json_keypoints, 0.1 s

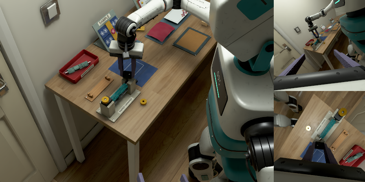R 440 -266 938, 0 0 -100, 99 -12 0, 37. L 317 251 1059, 23 -90 -37, -95 -12 -30, 128. Base. Camera 384 616 1956, 1 -61 -79, -100 -2 0
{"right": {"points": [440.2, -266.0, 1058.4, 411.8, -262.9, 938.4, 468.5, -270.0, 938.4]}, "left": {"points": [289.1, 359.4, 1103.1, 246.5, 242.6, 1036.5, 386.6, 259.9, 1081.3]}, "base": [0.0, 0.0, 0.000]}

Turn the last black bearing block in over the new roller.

{"right": {"points": [439.2, -261.9, 1058.5, 425.8, -267.9, 938.5, 453.1, -256.7, 938.5]}, "left": {"points": [288.8, 359.5, 1103.1, 246.3, 242.7, 1036.5, 386.3, 260.0, 1081.2]}, "base": [-0.1, 0.0, 0.000]}
